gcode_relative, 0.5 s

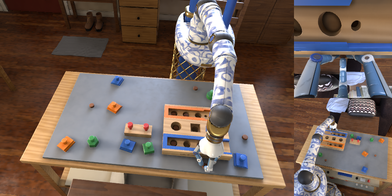R 781 3 31, 26 -1 -96, 48 87 12, 15, tips 0 -18 145, 14 10 146, -9 5 143. Base. Camera 1153 -200 843, -65 -6 -76, -10 99 1

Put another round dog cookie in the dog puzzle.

G91 G1 X-24.1 Y-5.9 Z39.2 A-0.1 B0.0 C1.6 S0.0
M100 (thumb) 0.0 -1.3 0.8
M100 (index) 4.0 0.0 2.0
M100 (middle) -4.2 2.6 1.8
